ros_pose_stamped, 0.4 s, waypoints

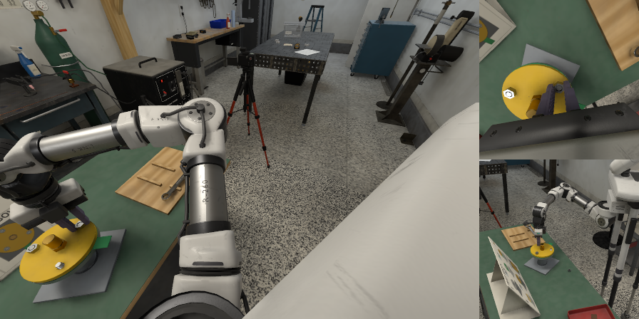R 671 158 131, 0 0 -100, 12 -99 0, 19. Base. Camera 237 -49 574, 59 -43 -68, -59 -81 0
pose: {position: {x: 0.6709, y: 0.1581, z: 0.1313}, orientation: {x: 0.998, y: 0.062, z: 0.000, w: 0.000}}
gripper: {position: 0.0186}
base: {forward: 0.0000, left: 0.0000, turn_left: 0.000}

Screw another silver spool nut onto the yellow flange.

pose: {position: {x: 0.6700, y: 0.1587, z: 0.1322}, orientation: {x: 0.910, y: -0.414, z: 0.000, w: 0.001}}
gripper: {position: 0.0157}
base: {forward: -0.0002, left: 0.0001, turn_left: 0.000}
